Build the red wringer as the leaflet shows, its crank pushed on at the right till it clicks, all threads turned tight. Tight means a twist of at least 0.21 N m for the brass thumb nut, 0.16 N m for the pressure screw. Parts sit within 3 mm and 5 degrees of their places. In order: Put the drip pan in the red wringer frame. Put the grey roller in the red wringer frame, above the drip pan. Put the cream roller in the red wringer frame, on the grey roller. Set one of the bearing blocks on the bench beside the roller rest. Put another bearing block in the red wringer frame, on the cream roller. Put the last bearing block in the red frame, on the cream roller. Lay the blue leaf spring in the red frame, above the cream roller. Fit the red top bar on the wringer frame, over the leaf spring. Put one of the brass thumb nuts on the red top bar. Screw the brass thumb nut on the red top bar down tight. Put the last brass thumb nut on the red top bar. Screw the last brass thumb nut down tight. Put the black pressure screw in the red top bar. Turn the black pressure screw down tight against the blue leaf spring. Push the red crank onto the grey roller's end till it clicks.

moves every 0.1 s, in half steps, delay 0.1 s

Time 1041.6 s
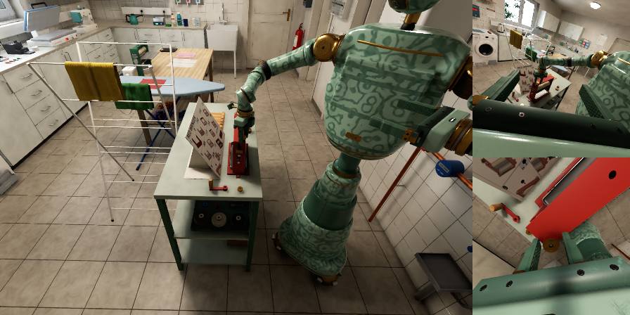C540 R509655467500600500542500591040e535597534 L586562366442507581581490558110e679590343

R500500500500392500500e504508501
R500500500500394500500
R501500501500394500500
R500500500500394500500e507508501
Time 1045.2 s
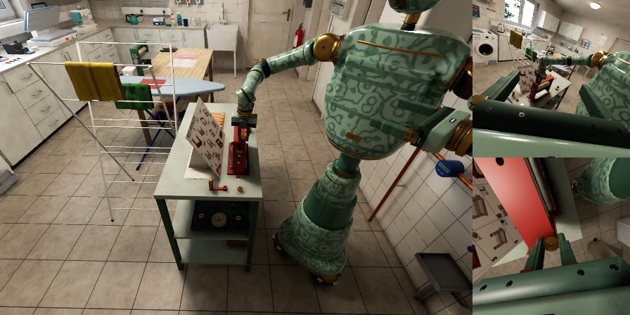C540 R509655466500600499597500474025e533595534 L586562366442507581581490558110e679590343

R500502503500608500500
R500502503500606500500
R500502503501606499500
R500502503501606499500e499498501
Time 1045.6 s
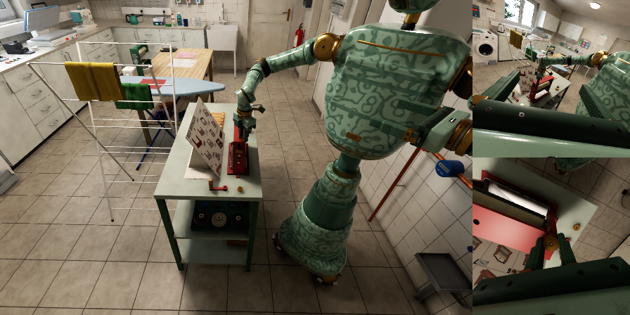C540 R509655466500600499549499413025e533594534 L586562366442507581581490558110e679590343

R500502503500606500500
R500502503500606500500
R500502503500608500500
R500502503500608500500e500498503
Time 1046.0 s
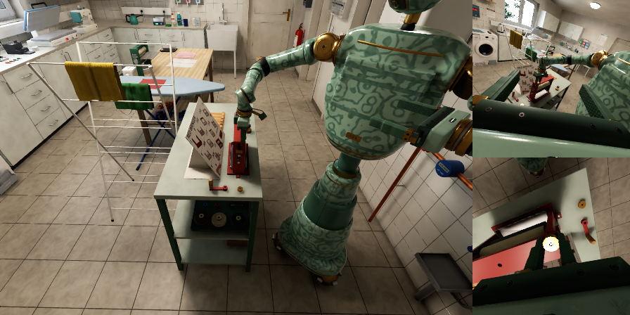C540 R509655466500600499474499404025e532593534 L586562366442507581581490558110e679590343

R501502501500598500500
R501502501500562500500
R501502501499524499500
hold
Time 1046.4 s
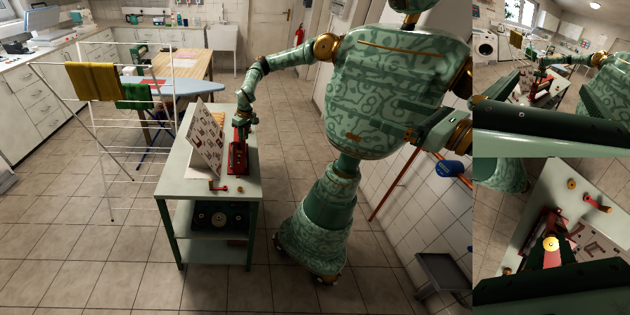C540 R509655466500600499426500433025e532592535 L586562366442507581581490558110e679590343

hold
R500502500500500500515
hold
R501502501
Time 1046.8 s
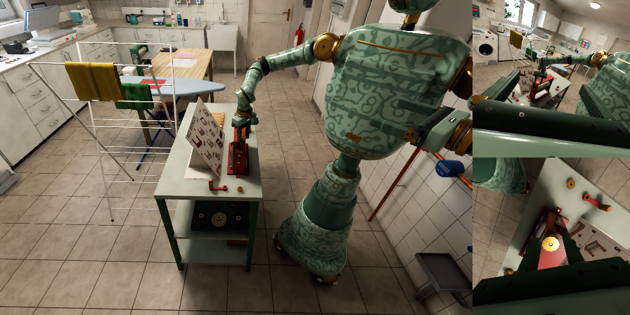C540 R509656466500600500425500434040e532592534 L586562366442507581581490558110e679590343

hold
R501502501499492499500
R501502501499456499500
R501502501500416500500
R500502500500396500500e504510498
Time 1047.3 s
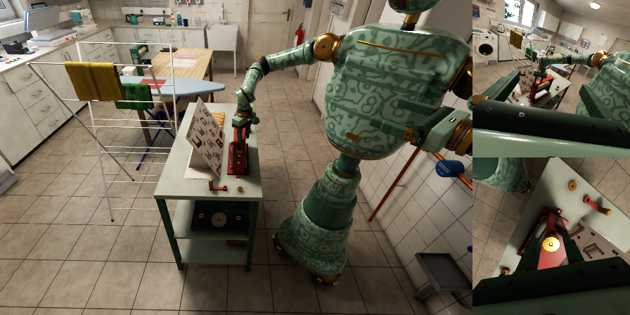C540 R509655466501600499434500425040e532592535 L586562366442507581581490558110e679590343

R500502500500392500500
R500502500500392500500
R500502500500392500500
R499502499500392500500e506510500
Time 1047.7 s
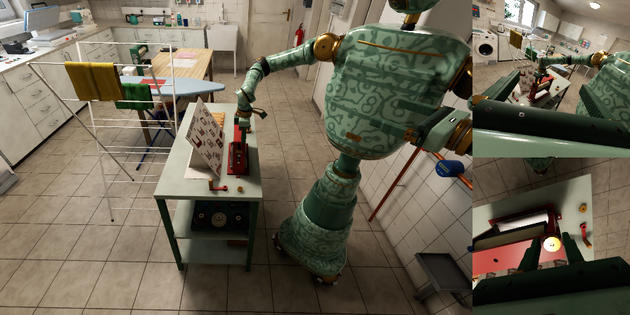C540 R510655467501600500505500400040e532593534 L586562366442507581581490558110e679590343

R499502499499394499500
R499502499499394499500
R500502500500394500500e506512500
R500502500499392501500
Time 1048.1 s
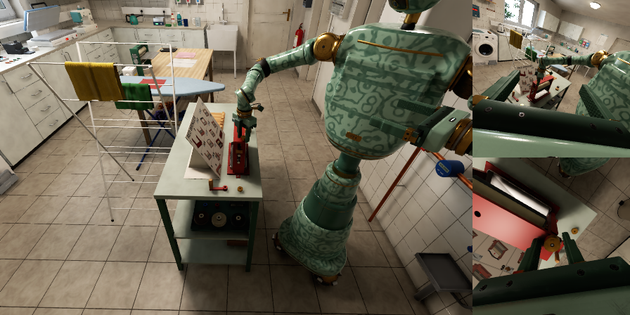C540 R509655467501600500574499433040e533594534 L586562366442507581581490558110e679590343

R499502499499392499500
R499502499500394500500
R500502497500394500500
R503502497500394500500e506512500
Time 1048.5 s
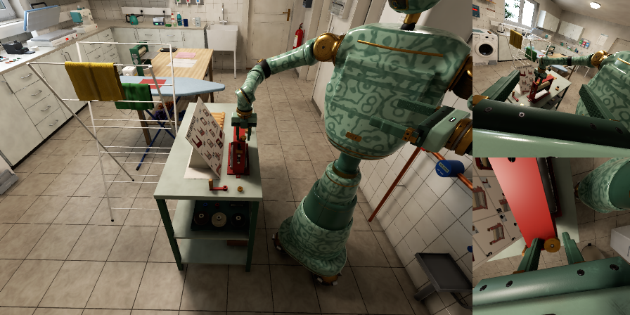C540 R509655467500600500600500505040e534595534 L586562366442507581581490558110e679590343

R503502497500392500500
R501502499500392500500
R501502499499394499500e507510498
R500502500500394500500
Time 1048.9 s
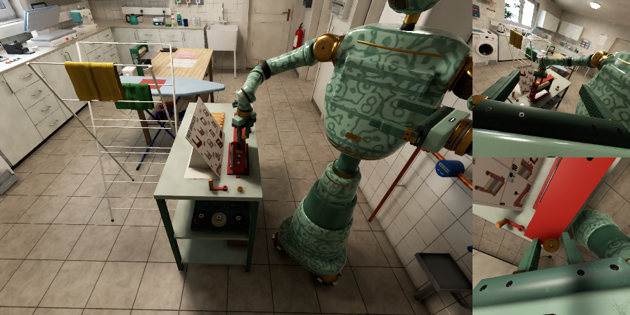C540 R509655467500600500567501574040e534597534 L586562366442507581581490558110e679590343

R499502501500392500500
R499502501500394500500e504508498
R499502501500394500500
R499502501499392501500
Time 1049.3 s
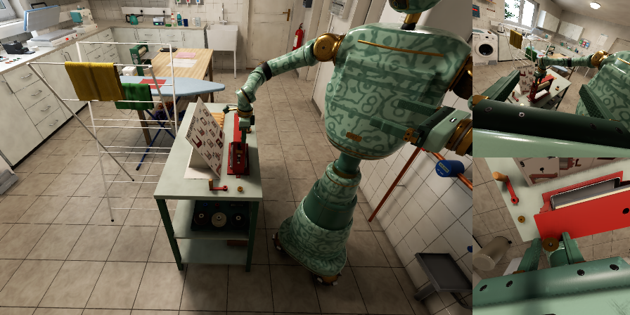C540 R510655467500600499495501600041e535598534 L586562366442507581581490558110e679590343

R499502499499400501500e506510500
R499502499499438501500
R499502499500476500500
hold
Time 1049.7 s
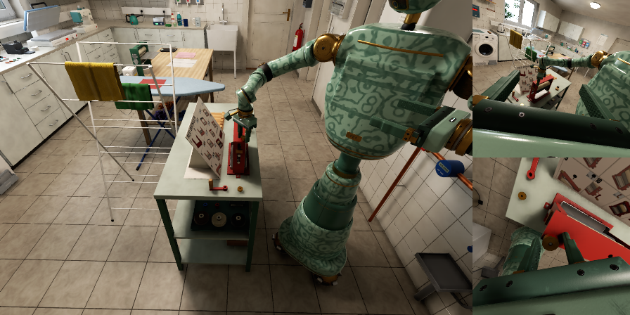C540 R510655467500600499435500576040e536600534 L586562366442507581581490558110e679590343

R499502499
R499502499497502500460
hold
R499502501500500500500
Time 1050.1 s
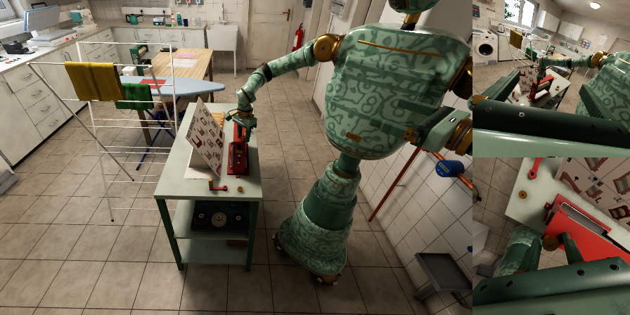C540 R510655467500600499433501575026e536600534 L586562366442507581581490558110e679590343

hold
R499502501500508500500
R499502501500546500500
R499502501500588500500
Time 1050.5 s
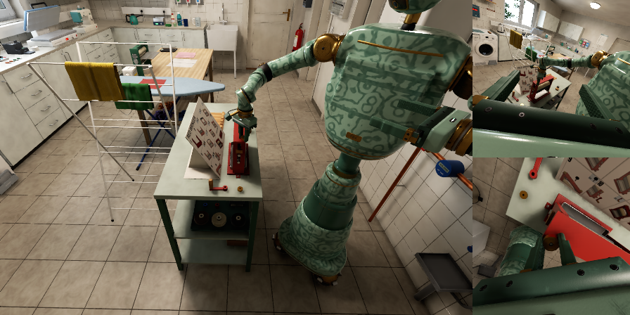C540 R510655466500600499435501576025e536600534 L586562366442507581581490558110e679590343

R499502501500608500500e499498499
R499502501500610500500
R499502501500610500500
R497502503500612500500
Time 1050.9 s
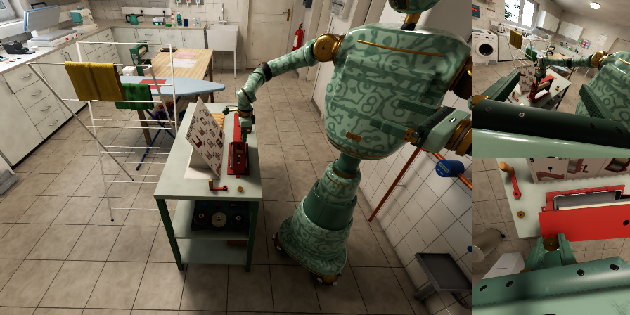C540 R510655466500600499499501600025e536599534 L586562366442507581581490558110e679590343

R497502503500612500500e497498500
R497502503500612500500
R497504503500612500500
R497504503500612500500
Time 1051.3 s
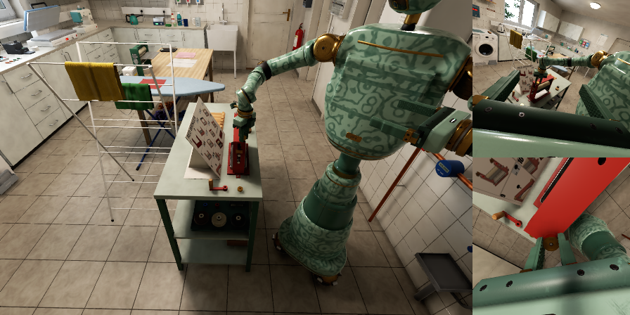C540 R510655466500600499572501570025e535597534 L586563366442507581581490558110e679591343

R499504504500612500500
R499504504500612500500e500498500
R499504504500612500500
R499504504500612500500
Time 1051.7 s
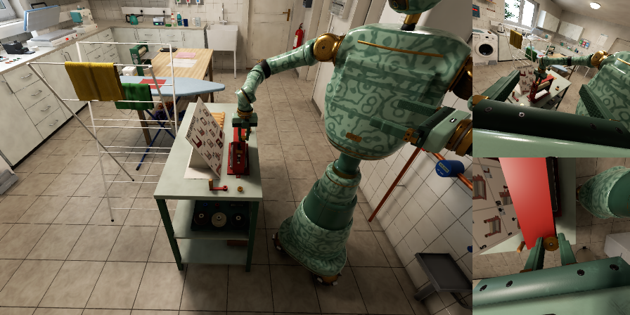C540 R510655466500600500600500497025e534596534 L586562366442507581581490558110e679590343

R499504504500612500500
R500504503500612500500
R500504503500612500500e500498503
R500504503500612500500
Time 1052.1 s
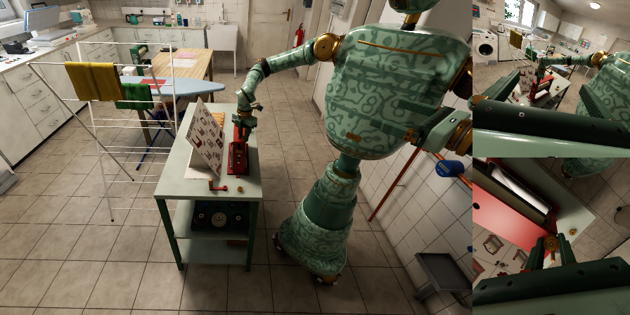C540 R509655466500600500567500426025e533594534 L586562366442507581581490558110e679590343

R500504503500612500500
R500504503500606500500
R500504503500568500500
R500504503500528500500
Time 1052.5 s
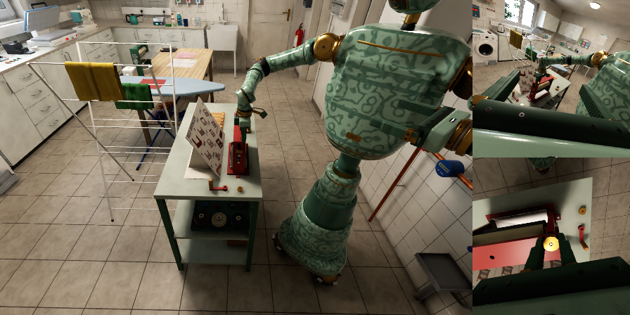C540 R509655466500600499494499400025e532593534 L586562366442507581581490558110e679590343

hold
hold
R500504503500504500525
hold
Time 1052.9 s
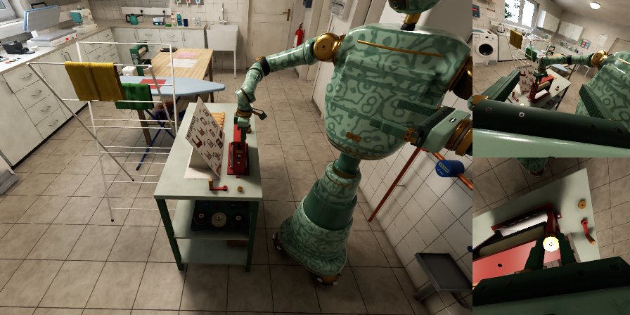C540 R509655466500600499484499401025e532593534 L586562366442507581581490558110e679590343

hold
hold
R502500504
R502476504
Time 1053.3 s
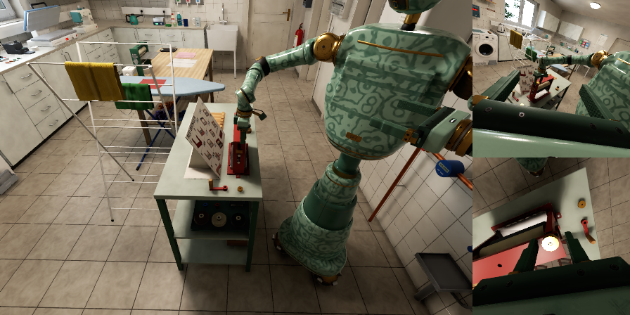C540 R509655466500600499483499401050e532593534 L586562366442507581581490558110e679590343

R500450497499498499500e493482502
R502448472499480499500
R503466445499458499500
R501498424499442499500
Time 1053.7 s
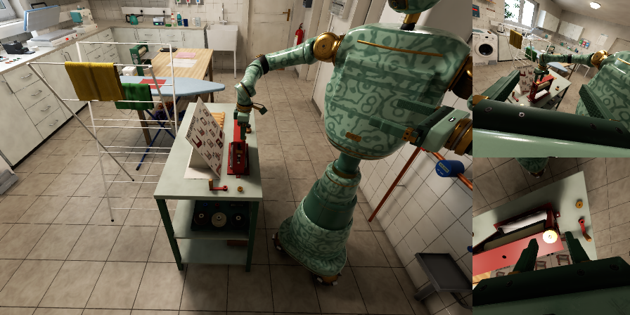C540 R509648464501600499489499401050e531591533 L586562367442507581581490558110e679590343

R499526414500434500500
R498554421500440500500
R496574435500450503500
R496588452500460503500e531562441
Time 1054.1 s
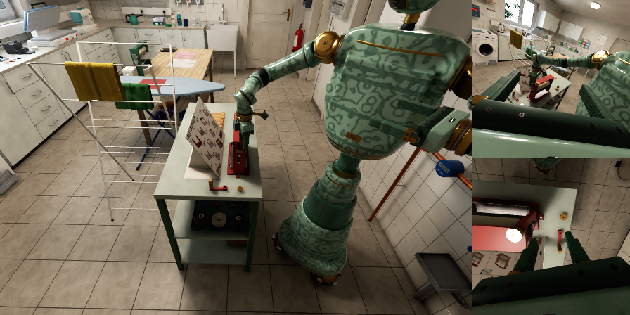C540 R509652448502600499532498405050e530602517 L586562366442507581581490558110e679590343

R495596468500466503500e534556453
R495602479500472503500
R495604487500474503500
R497604492501476501500
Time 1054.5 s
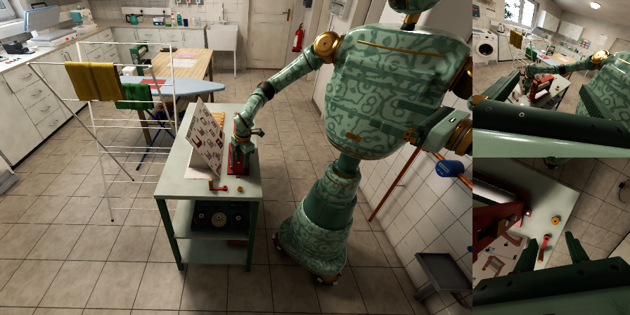C540 R507672440501600500556499417050e536613505 L586562366442507581581490558110e679590343

R496600493500480503500
R497588494499486501500
R499572499499492501500
R499542501500496503500
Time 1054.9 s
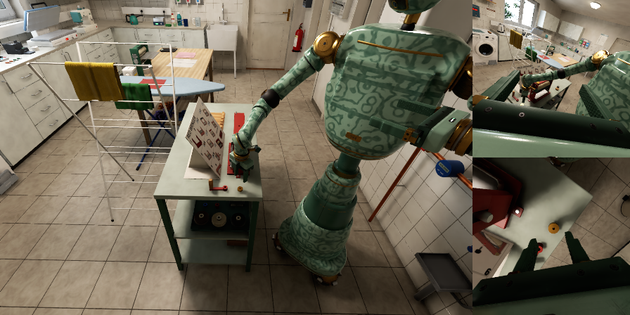C540 R506693438501600501567500426050e541619497 L586562366442507581581490558110e679590343

hold
hold
hold
hold
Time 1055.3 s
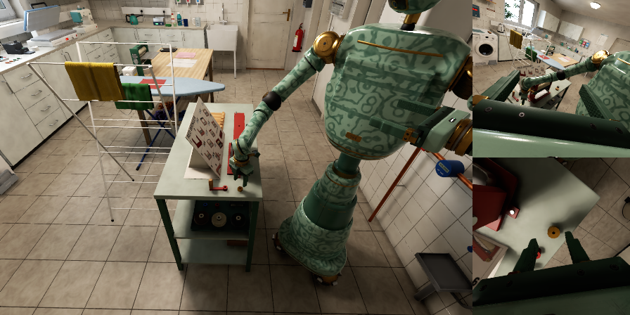C540 R506698438500600501569500427050e542620495 L586562366442507581581490558110e679590343

R500506500500494500500
R501512499499484499500
R501520496499476499500
R501526493500472500500
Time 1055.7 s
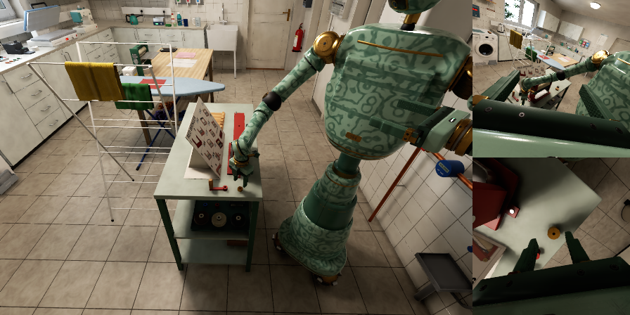C540 R506700437500600500573500431050e542620494 L586562366442507581581490558110e679590343

R500534494499478501500
R500536497499486501500
R500532500
R501522501500498500500
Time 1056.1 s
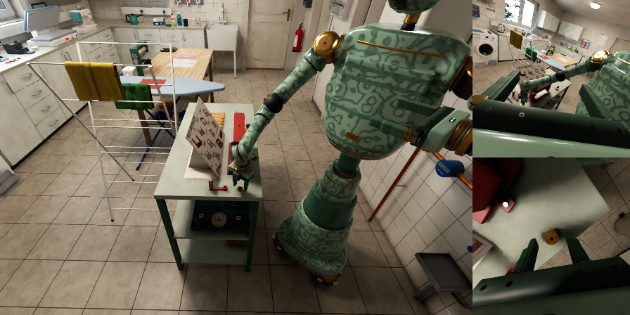C540 R506707436500600500583500444050e544621489 L586562366442507581581490558110e679590343

R501512501
hold
hold
hold
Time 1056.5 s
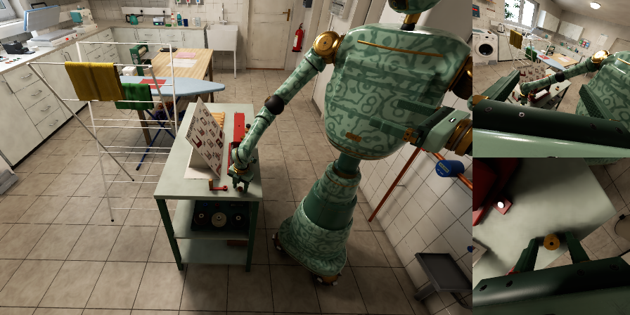C540 R506710436500600500583500444050e544621487 L586562366442507581581490558110e679590343

R500498500500500500460
R500498500500500500460
R500500500500500500460
R500500500500500500473
hold
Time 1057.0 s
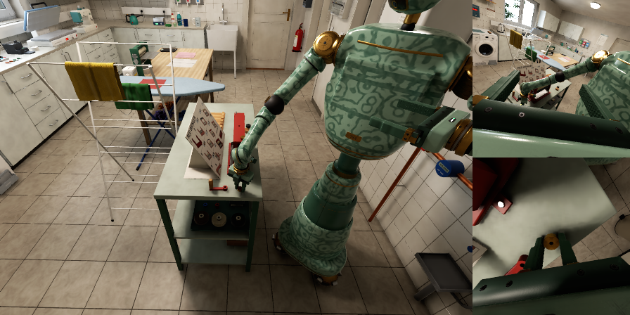C540 R506710436500600500583500444027e544621487 L586562366442507581581490558110e679590343

hold
R500484500
R500454500
R499424504
R499402510
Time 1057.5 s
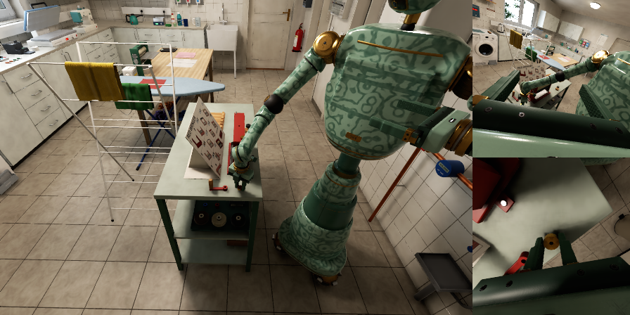C540 R506706436500600500583500444027e543621490 L586562366442507581581490558110e679590343

R496390513
R495388514
R495390517
R493388519499498499500
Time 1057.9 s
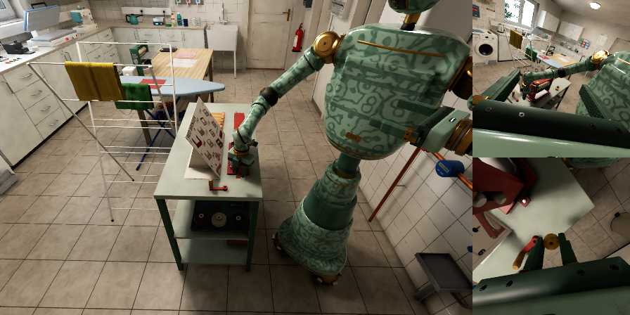C540 R506684438500600500583500445027e538616501 L586562366442507581581490558110e679590343

R492388523499492499500
R491392533497484497500
R488402547494474494500
R483414564491460495500
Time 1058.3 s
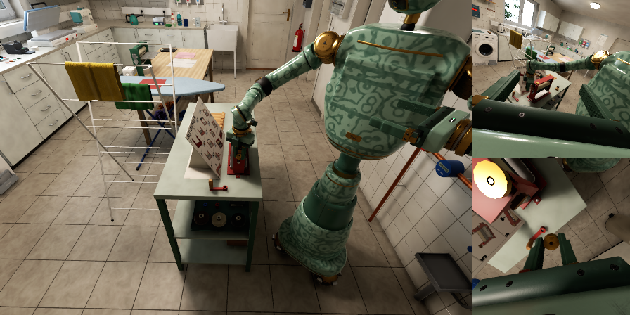C540 R504660443500600498587499450027e532607511 L586562366442507581581490558110e679590343

R481432581487444496500
R478452595486430497500
R477472605487424502500e519448596
R477486608490420504500e526448589
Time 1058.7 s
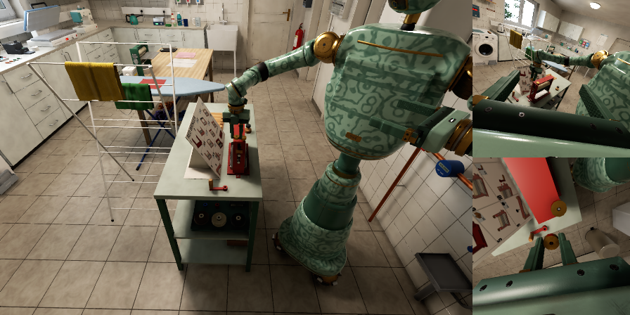C540 R501646459504599490599495487027e530595529 L586562366442507581581490558110e679590343

R477494608493418507500e527446579
R478496607497420509500e531460566
R485496608500422508500e542494554
R495496612503424511500e558528550
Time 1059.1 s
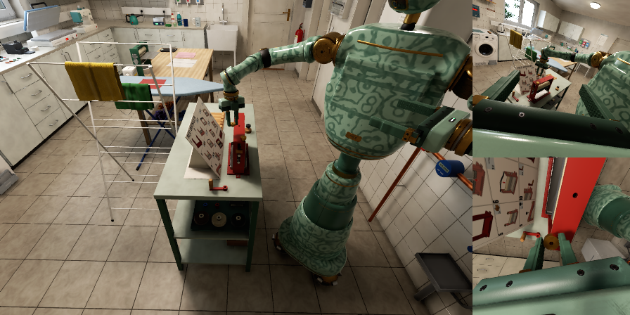C540 R496643482505599487589501545027e537585546 L586562366442507581581490558110e679590343

R508498616506432511500e567542545
R520498616509444508500e574544541
R528496615510452507500e576538536
R532500614511456505500e577534532
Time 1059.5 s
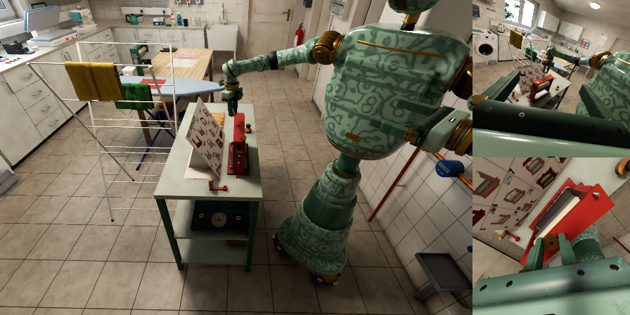C540 R497642505503600492557505582027e551592556 L586562366442507581581490558110e679590343

R531508601510462504500e573534522
R526524574507470501500
R517528546506482500500
R508518521504492501500
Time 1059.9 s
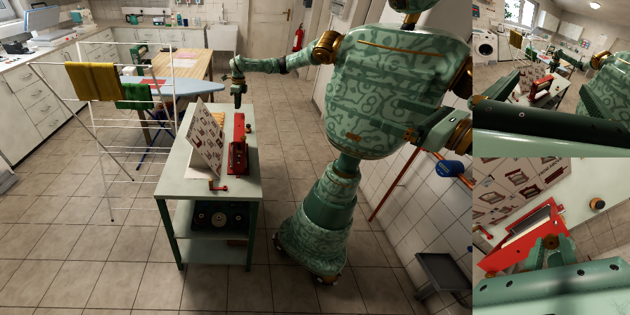C540 R503644526500600498531502595027e566599560 L586562366442507581581490558110e679590343

hold
hold
hold
R493504499
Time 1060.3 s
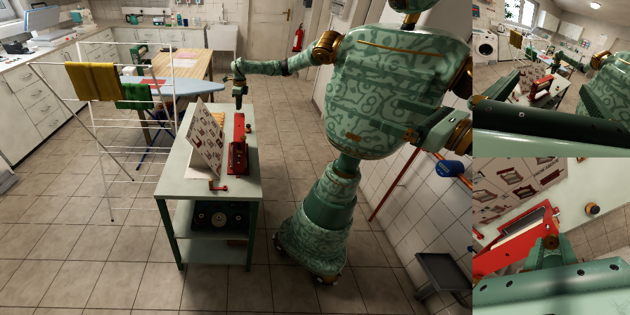C540 R504646528500600500528500596027e568601560 L586562366442507581581490558110e679590343

R484508499
R482514499
R484518499
R493520499499500501500
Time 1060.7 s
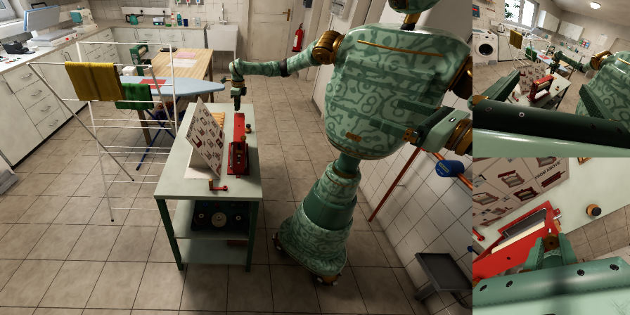C540 R501648528500600500528500596027e566602559 L586562366442507581581490558110e679590343

R499520499
R500520500
R500522500
R500522500
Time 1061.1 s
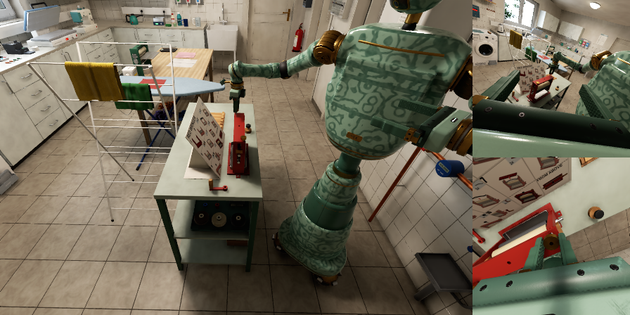C540 R500650528499600500528500596027e566604557 L587562366442507581581490558110e679590343

hold
hold
hold
R499506501
